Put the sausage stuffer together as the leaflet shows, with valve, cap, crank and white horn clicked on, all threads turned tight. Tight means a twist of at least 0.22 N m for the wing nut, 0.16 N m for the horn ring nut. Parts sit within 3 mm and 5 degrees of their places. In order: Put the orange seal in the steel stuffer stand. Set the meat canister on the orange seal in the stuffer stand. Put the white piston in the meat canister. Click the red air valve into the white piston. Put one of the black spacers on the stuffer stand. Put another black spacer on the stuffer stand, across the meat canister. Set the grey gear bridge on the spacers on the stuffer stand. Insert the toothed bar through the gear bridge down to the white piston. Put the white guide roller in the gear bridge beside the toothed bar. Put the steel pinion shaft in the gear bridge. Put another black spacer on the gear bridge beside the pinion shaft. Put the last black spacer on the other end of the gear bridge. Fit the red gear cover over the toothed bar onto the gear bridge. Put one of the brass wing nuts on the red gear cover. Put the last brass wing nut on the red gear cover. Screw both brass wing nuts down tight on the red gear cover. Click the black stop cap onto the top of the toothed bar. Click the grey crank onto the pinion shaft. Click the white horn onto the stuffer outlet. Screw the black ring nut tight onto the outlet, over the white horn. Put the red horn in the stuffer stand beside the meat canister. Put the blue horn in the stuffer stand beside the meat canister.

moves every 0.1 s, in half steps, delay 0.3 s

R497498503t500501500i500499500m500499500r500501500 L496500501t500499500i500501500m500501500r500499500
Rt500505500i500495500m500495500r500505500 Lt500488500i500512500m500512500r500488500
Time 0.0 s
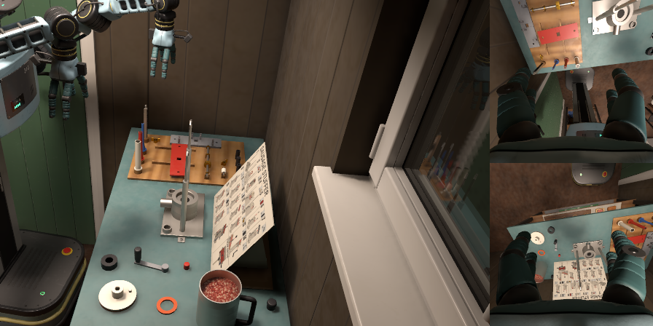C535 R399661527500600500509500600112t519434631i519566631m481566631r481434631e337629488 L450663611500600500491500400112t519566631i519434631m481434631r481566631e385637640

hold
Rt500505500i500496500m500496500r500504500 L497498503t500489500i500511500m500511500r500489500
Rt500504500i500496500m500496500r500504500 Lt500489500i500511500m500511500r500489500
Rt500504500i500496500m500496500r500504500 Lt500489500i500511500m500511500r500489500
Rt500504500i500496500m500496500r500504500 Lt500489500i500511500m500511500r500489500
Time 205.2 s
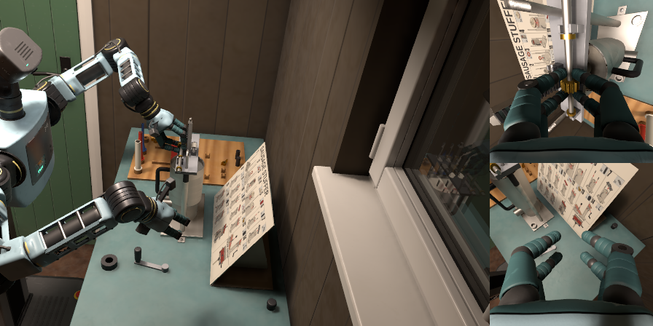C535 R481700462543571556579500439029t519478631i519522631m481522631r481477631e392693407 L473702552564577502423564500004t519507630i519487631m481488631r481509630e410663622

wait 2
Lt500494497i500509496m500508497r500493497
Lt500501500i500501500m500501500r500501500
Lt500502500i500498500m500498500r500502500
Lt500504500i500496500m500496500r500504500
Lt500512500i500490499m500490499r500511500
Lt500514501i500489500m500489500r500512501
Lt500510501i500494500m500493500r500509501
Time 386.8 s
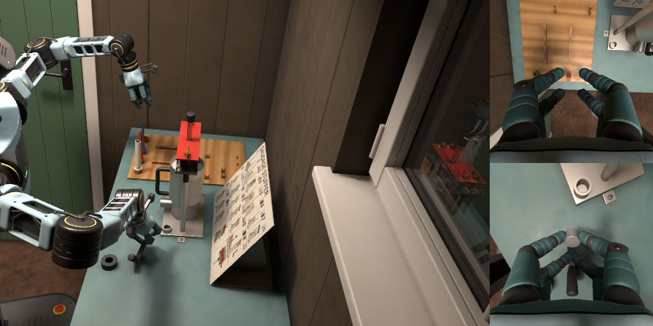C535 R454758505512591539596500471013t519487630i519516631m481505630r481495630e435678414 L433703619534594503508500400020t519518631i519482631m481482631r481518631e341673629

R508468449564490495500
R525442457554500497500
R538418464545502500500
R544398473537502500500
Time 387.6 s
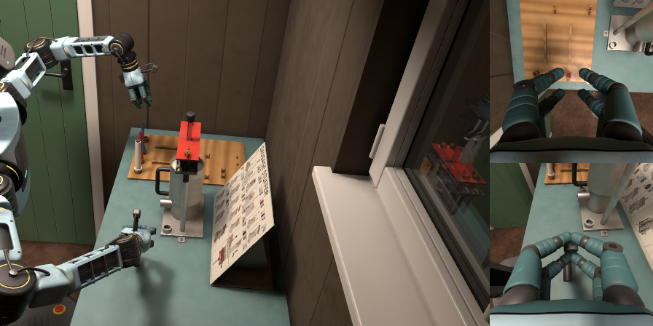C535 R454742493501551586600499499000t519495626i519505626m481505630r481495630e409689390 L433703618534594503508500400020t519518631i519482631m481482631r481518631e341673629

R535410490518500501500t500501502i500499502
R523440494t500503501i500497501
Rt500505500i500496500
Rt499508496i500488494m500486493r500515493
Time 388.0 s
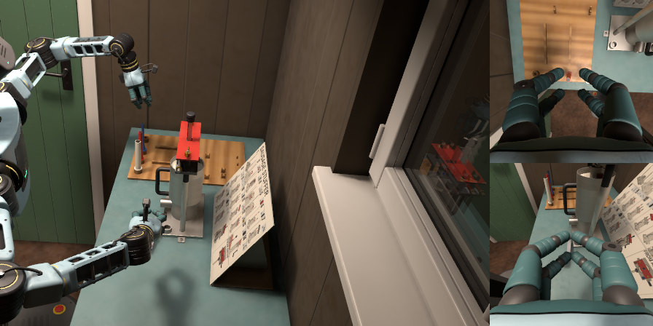C535 R462724491501539592600499499002t519491630i519508630m481507632r481493632e407688388 L433703618534594503508500400020t519518631i519482631m481482631r481518631e341673629

Rt499516491i500476486m500474485r500526484
Rt500509495i500485492m500483491r500517491
R497504500497502503500t500505498i500491496m500489495r500511495
R493522501485514513500t500498499i500499498m500497497r500502497
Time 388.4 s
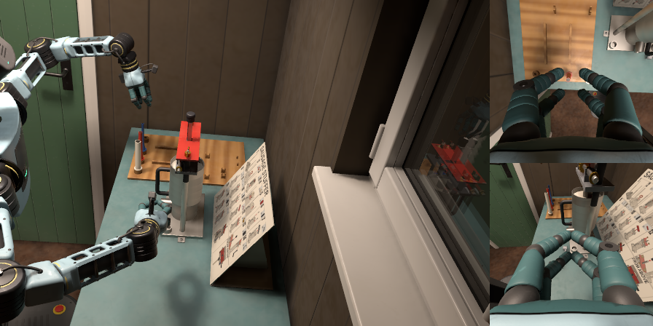C535 R465716490501535594600500500000t519494631i519506631m481506632r481494632e407687389 L433703618534594503508500400020t519518631i519482631m481482631r481518631e341673629

R489538503471528524500t500487500i500511500m500511499r500489499
R486546503459542536500t500481501i500519501m500519500r500481500
R486546506454554539500i500518501m500518500r500482500
R489542509454562539500
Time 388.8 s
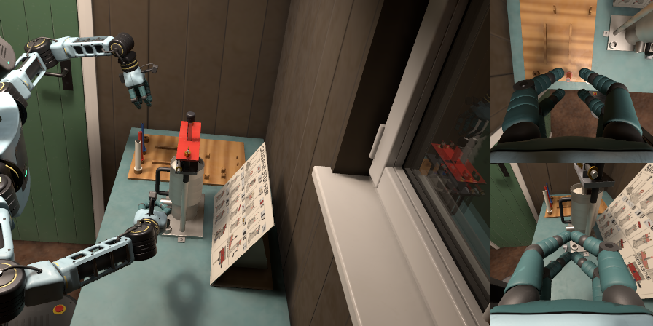C535 R465718490503539592600504496000t519493630i519506630m481506631r481494631e407687389 L433703618534594503508500400020t519518631i519482631m481482631r481518631e341673629

R489540514454568536500t500497500i500505500m500505500
R489542520456572533500r500498500
R488544524459576527500
R482550530462580522500t500501500
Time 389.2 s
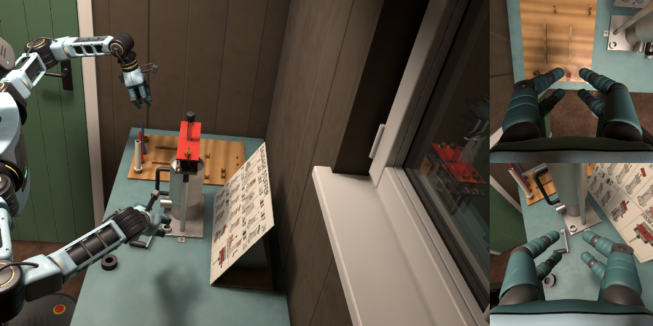C535 R463727491516563576591520464033t519475631i519524631m481524631r481476631e407687388 L433703618534594503508500400020t519518631i519482631m481482631r481518631e341673629

R476554536465582516500i500499500m500499500r500501500e604486582
R468562541469584512500e614488609
R461568548472586506500
R452576557473586499500
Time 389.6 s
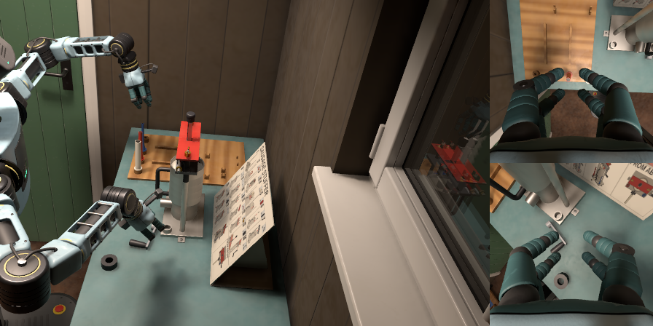C535 R461736495531582548564520426034t519475631i519525631m481525631r481475631e417685394 L433703618534594503508500400020t519518631i519482631m481482631r481518631e342673629

R447576563476584493500
R444568560482572490500
R447556549489556489500
R462534530494534492500
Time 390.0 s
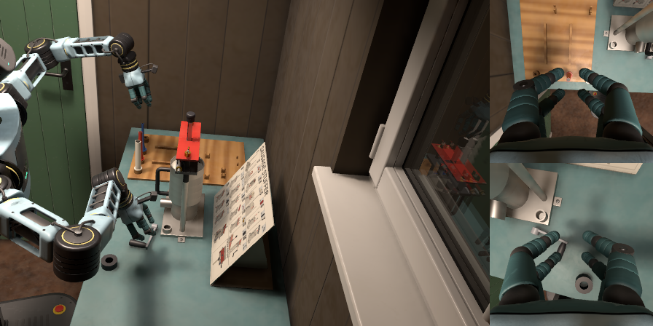C535 R455748502543589516521507402032t519476631i519524631m481524631r481476631e436685415 L433703619534594503508500400020t519518631i519482631m481482631r481518631e342674629

R479516513
hold
hold
hold
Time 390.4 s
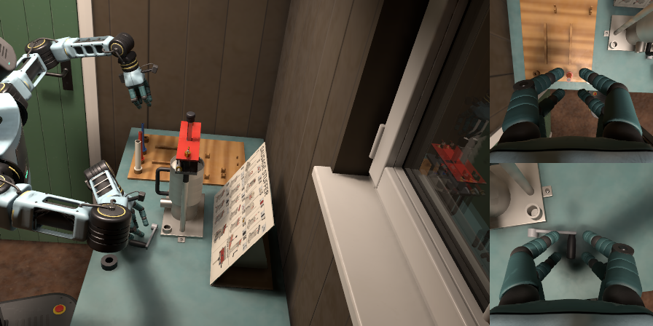C535 R448756510550587496491500400032t519476631i519524631m481524631r481476631e445690441 L433704619534594503508500400020t519518631i519482631m481482631r481518631e342674629

R499504499
R499522499500502500500
R500542497500506500500
R501550496
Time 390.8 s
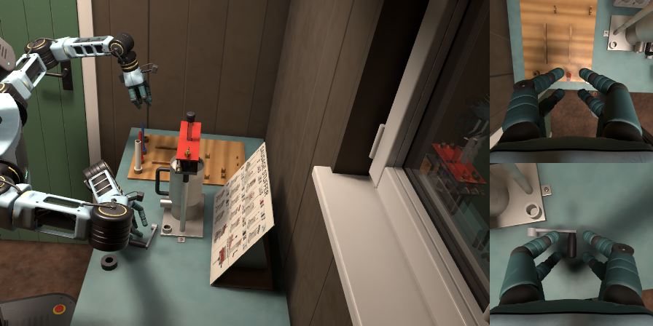C535 R447757510550587495490500401032t519476631i519524631m481524631r481476631e445691443 L433703619534594503508500400020t519518631i519482631m481482631r481518631e342674629

R504548496500506500500
R503542497
R503536497
R500524497500500500500
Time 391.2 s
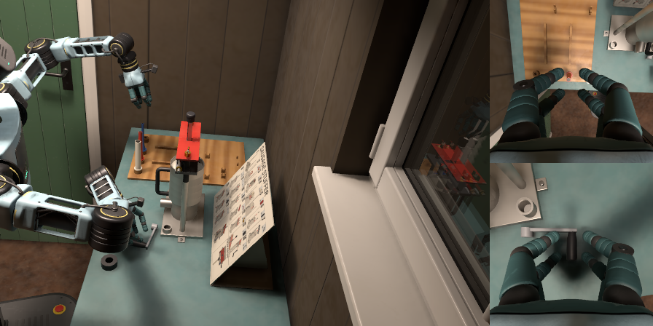C535 R448763510550587493487500401032t519476631i519524631m481524631r481476631e445694444 L433703619534594503508500400020t519518631i519482631m481482631r481518631e341674629

hold
hold
hold
hold
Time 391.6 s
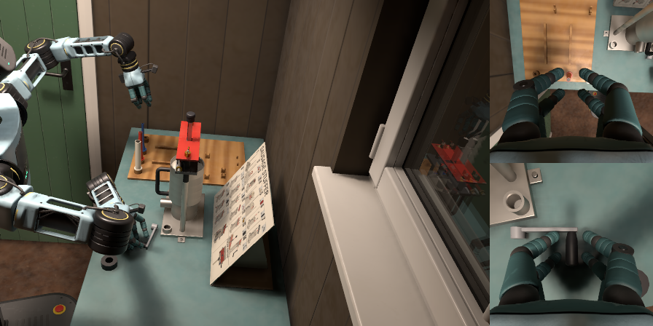C535 R448769510550587493486500401032t519476631i519524631m481524631r481476631e445697445 L433703619534594503508500400020t519518631i519482631m481482631r481518631e341674629

Rt500505500i500495500m500495500r500505500
hold
Rt500505500i500495500
Rt500506500i500495500m500495500r500505500
Rt500505500i500495500m500495500r500505500
Rt500506500i500495500
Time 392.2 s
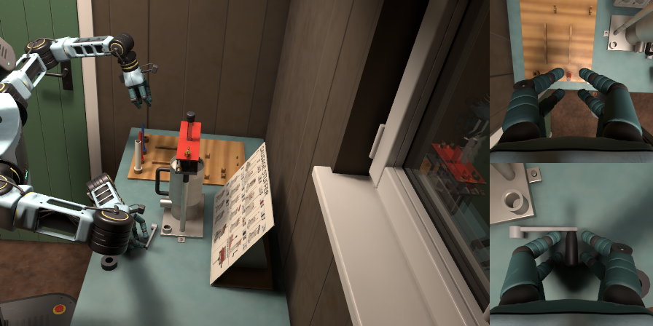C535 R448769510549587493486500401026t519479631i519521631m481521631r481478631e445697445 L433703619534594503508500400020t519518631i519482631m481482631r481518631e341674629

Rt500506500i500495500m500501500r500500501
Rt500506500i500495500m500501500r500499500
Rt500506500i500495500
Rt500506500i500495500
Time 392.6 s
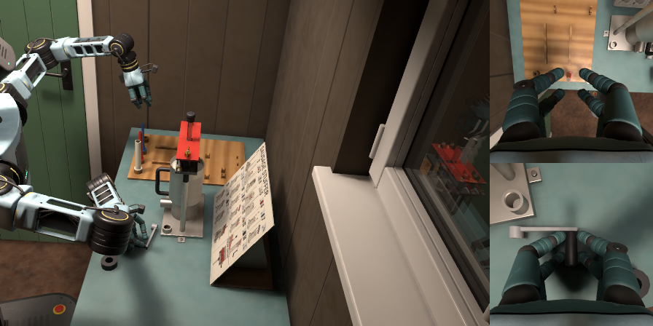C535 R448769510549587493486500401014t519486631i519515631m481517631r481482631e445697445 L433703619534594503508500400020t519518631i519482631m481482631r481518631e342674629

Rt500505500i500495500
Ri500495500
Rt500502499i500497499m500496499r500504499
Rt500503498i500495497m500494498r500506498
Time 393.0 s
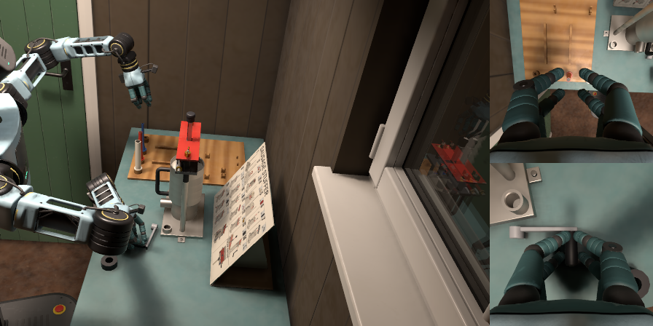C535 R448769509549587493486500401001t519493631i519510631m481518631r481482631e445697445 L433703619534594503508500400020t519518631i519482631m481482631r481518631e342674629

R501494496502500510500
R501482493505502527500t500504498i500495497m500494498r500506498
R500472486508504544500i500495498r500506499
R500464477510508552500
R500466469512512556500
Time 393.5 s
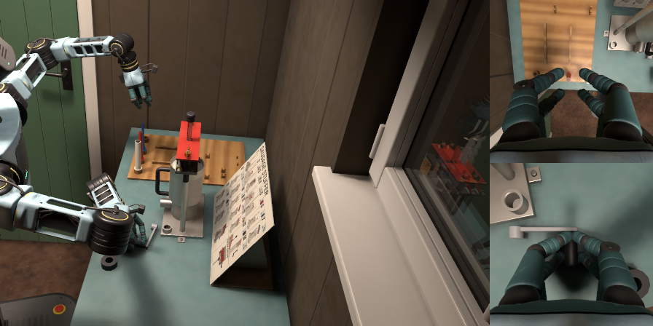C535 R448769509548587493486500401000t519495631i519508631m481517631r481483631e445697445 L433703619534594503508500400020t519518631i519482631m481482631r481518631e342674629

R500472460513516558500
R500480455515520556500
R499486449518522556500
R502490443518524556500i500495498
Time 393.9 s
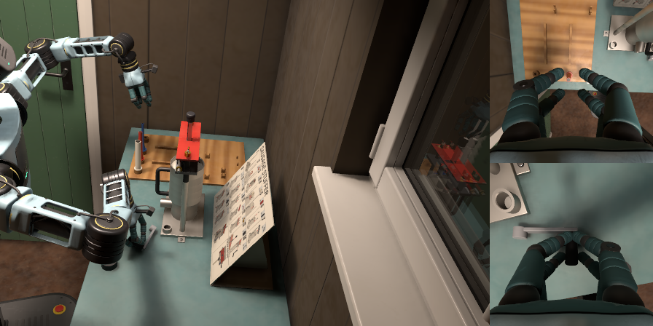C535 R448764507523597495482500402000t519495631i519508631m481517631r481483631e444694435 L433703619534594503508500400020t519518631i519482631m481482631r481518631e341674629

R504492442519524555500t500503499
R505494441520524554500
R506498439522524552500
R511500440525522552500e470508456
